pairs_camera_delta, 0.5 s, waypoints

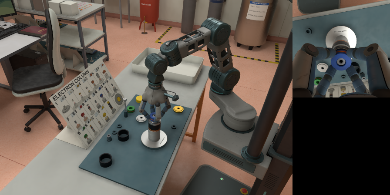R 37 80 1096, 0 81 59, -98 13 -18, 38, tips 0 -29 157, 29 0 157, 0 28 157, -28 0 157. Camera 890, 0 -80 -59

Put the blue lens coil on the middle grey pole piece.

position x=+0 y=+4 z=+3 grip=+13 thumb thumb_x=+0 thumb_y=-8 thumb_z=+0 index index_x=+8 index_y=+0 index_z=+1 middle middle_x=+0 middle_y=+9 middle_z=+0 ring ring_x=-9 ring_y=+0 ring_z=+0
